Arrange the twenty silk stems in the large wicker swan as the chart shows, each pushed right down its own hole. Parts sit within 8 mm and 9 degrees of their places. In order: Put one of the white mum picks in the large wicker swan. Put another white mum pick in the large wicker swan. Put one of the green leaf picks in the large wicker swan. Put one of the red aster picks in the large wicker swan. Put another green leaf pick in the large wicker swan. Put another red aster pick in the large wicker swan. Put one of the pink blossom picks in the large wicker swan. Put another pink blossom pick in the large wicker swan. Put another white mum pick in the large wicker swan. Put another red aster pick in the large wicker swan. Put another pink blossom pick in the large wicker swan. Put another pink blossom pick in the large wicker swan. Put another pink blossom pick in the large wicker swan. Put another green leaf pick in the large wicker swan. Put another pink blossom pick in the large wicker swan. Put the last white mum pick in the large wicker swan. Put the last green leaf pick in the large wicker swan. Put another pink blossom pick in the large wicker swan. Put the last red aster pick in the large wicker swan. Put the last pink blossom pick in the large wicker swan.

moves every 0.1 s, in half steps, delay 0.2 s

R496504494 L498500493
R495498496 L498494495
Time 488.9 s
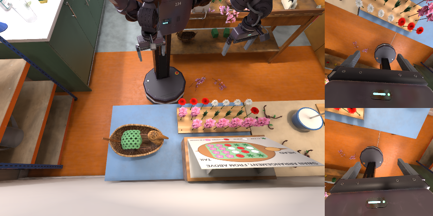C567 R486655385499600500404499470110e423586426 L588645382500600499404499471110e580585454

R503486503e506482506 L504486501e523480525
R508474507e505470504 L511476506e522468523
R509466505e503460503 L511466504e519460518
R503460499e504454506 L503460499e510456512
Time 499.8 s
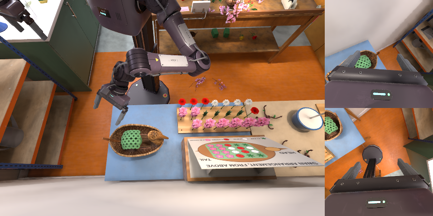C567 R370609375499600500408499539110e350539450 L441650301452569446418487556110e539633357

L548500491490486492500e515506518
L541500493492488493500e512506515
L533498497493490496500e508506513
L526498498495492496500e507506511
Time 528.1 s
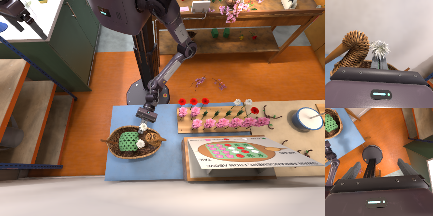C567 R370609376499600500408499539110e351539449 L469696293473497404411464527002e535665408

L506496500
L506492500503500497500
L503488499510502495500
L499490497517504493500
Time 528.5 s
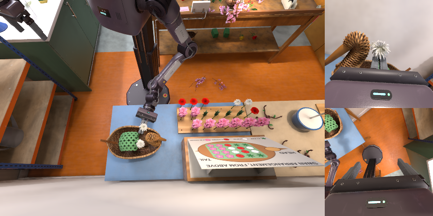C567 R370609375499600500408499539110e351539449 L470696292473498404410465526002e535665409

L495494496519506494500
L495496496515506493500
L496496499508504494500
hold
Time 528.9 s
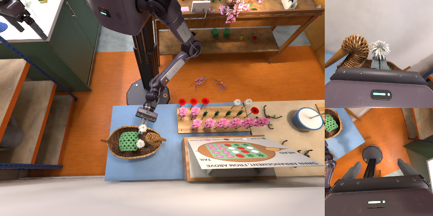C567 R370609375499600500408499539110e351539449 L469694291470511405409466524002e540662407

hold
L501498503
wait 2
L501500503
L503498503
hold
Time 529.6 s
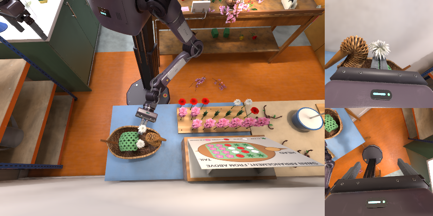C567 R370609375499600500408499539110e351539449 L469694291469514406409467525002e542660406

hold
hold
L497498503501500503500
L492500504501502504500
L493502502
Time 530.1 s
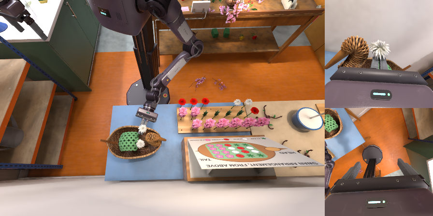C567 R370609375499600500408499539110e350539449 L469694291469514406409467525002e542660406

L494508500
L492518499
L488526498
L487530495
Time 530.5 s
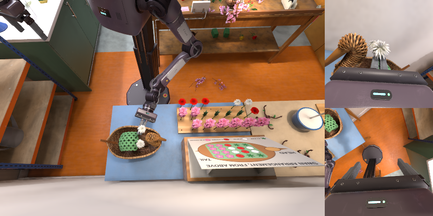C567 R370609375499600500408499539110e350539449 L468695291468513406410465525002e541661406

L484530497
L490518499
hold
hold
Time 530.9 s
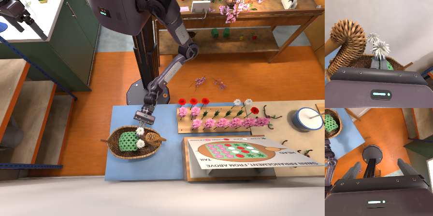C567 R370609375499600500408499539110e350539449 L465702289469513406410465525002e536664405

hold
L501498504499500502514
L501498504500500500513
L499498502500500500500
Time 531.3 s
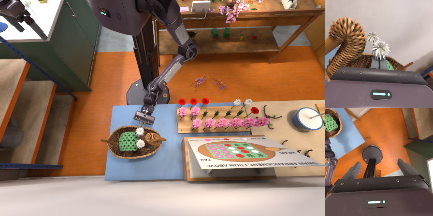C567 R370609375499600500408499539110e350539449 L465702289468513406410465525002e536664405

hold
hold
L501498503
hold
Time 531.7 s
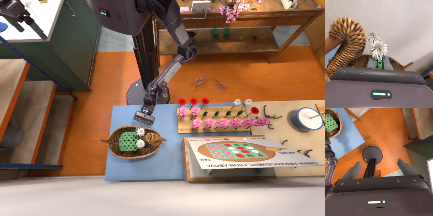C567 R370609375499600500408499539110e350539449 L465702289468513406410465525016e536664405

hold
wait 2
L509494530e516490510
L520492560
L530496578
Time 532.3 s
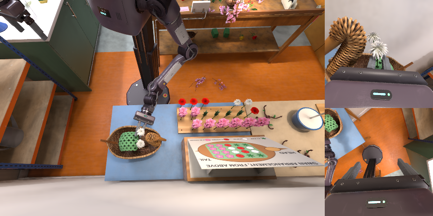C567 R370609375499600500408499539110e350539449 L465702289468513406410465525015e536664405

L536500585498502499509
L544512587494504498500
L548524587492504497500
L552532583492506497500
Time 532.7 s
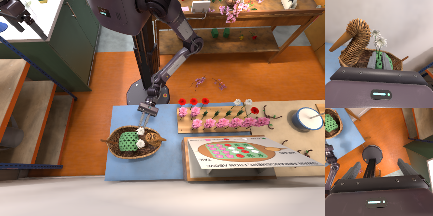C567 R370609376499600500408499539110e350539449 L471701305468513406410465526015e544659414

L555536580493506495500e526470528
L560540578491506495500
L563542575492508493500
L568540572492508493500
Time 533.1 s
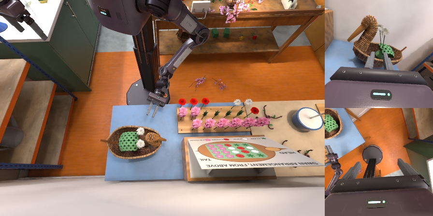C567 R370609375499600500408499539110e350539449 L482708323464510407410469532024e551651423

L573538565493508491500
L578536561495508490500
L582534556496506488500
L588530552498506489500
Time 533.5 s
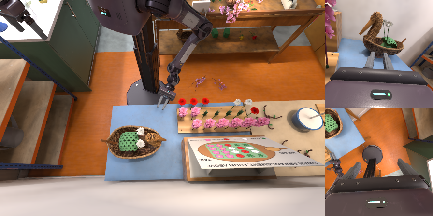C567 R370609375499600500408499539110e350539449 L497717338459507409411476539024e554646428

L592522545498504487500
L597516538499500485500
L600512535500496483500
L604508530501494484500
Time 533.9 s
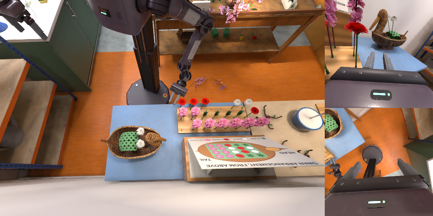C567 R370609375499600500408499539110e351539449 L516724350455509411411485543024e556643432

L605504521501492484500e507486505
L606502511503492484500
L606500499507492486500
L605500485508494488500
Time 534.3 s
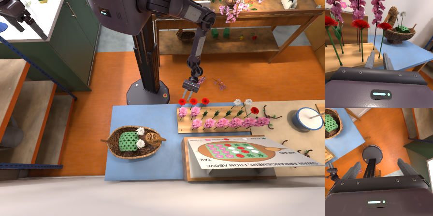C567 R370609375499600500408499539110e351539449 L539726356460515410408496540024e557639435

L601500471510496491500
L595500457509500493500
L590500449508500494500
L579498443508502496500
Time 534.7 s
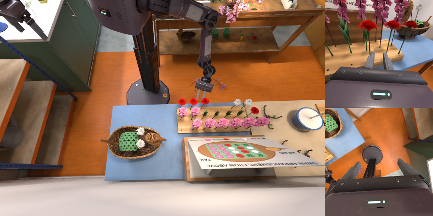C567 R370609375499600500408499539110e351539449 L562726353465524409407502536024e560637432

L567498441507502498500
L549498451
L531496466504500501500
L514496484
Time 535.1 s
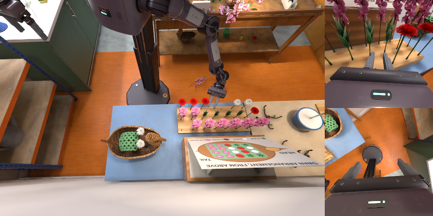C567 R370609375499600500408499539110e350539449 L580726340464530412408502538024e560641422

hold
hold
hold
hold
